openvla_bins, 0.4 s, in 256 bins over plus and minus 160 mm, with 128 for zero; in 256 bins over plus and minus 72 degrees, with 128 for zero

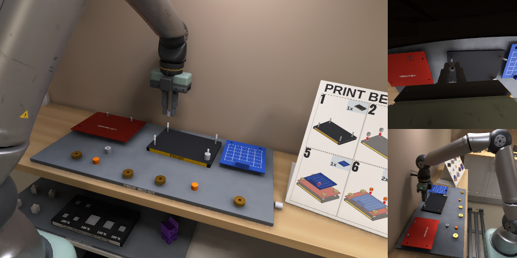R -75 -55 763, -9 88 47, 96 21 -20, 15. Camera 1261, 9 -88 -46

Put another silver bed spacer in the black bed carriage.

127 131 130 128 128 128 0
